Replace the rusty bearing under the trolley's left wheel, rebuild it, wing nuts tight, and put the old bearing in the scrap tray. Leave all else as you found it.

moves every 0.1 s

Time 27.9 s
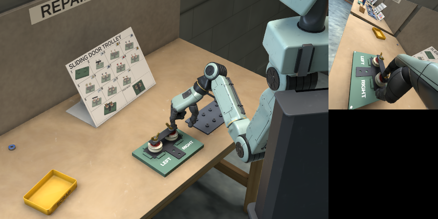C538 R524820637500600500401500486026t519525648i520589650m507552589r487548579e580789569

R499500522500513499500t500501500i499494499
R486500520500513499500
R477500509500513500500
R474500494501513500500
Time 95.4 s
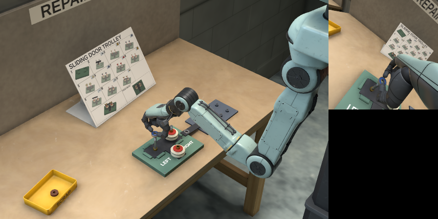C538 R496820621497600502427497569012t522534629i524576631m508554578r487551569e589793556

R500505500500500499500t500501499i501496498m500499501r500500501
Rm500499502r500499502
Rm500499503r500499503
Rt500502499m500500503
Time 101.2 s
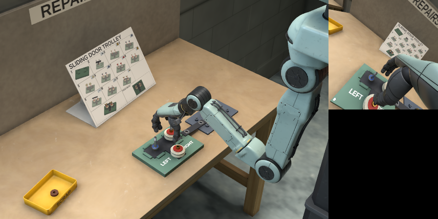C538 R507816618497600502427497569070t520512649i530602650m508602650r487549580e596795552

R517500496499500499500t500499500i500501500m500499500
R517500496t500501500i500498500m500498500
R517502496i500497500
R516507496i500497500r500500501
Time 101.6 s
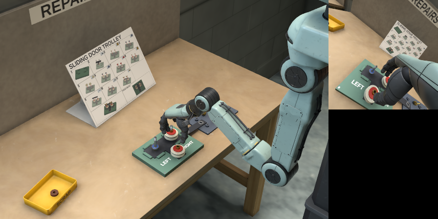C538 R515817616498600502427498569067t520514649i530601650m508599650r487549579e601795548

R514513497t500502500i500501500
R508522498t500506500i500498500m500497500r500500498
R502529499t499500500m500499500r500499500
R500525500i500497500
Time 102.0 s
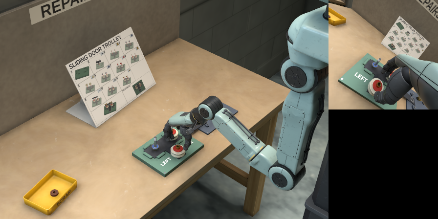C538 R518827615499600501427498568062t520517649i530599650m508597650r487548579e606795544

R500518500r500500501
R500509500
Rt500499500
hold
hold
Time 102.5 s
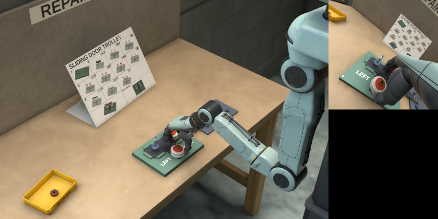C538 R518830615498600501427498569064t519514649i530598650m508598650r487548580e607795543

R500505500
R500511500
R500513500
R501512500
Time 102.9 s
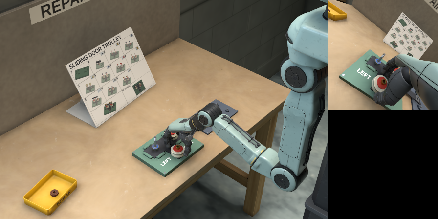C538 R518833615498600501427498569064t519514649i530598650m508598650r487548580e608795542

hold
R500502500
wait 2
Rt500502500i500499500m500498500
Rt500505500i500496500m500495500
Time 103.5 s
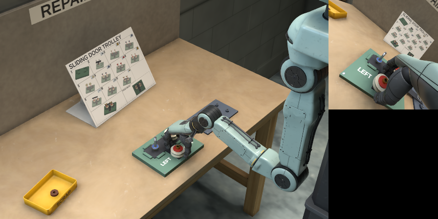C538 R518836616498600501427498569064t519514649i530598650m508598650r487548580e608795542

Ri500496500m500495500
Rt500505500i500495500m500495500
Rt500504500i500494500m500495500
Rt500504500i500494500m500495500
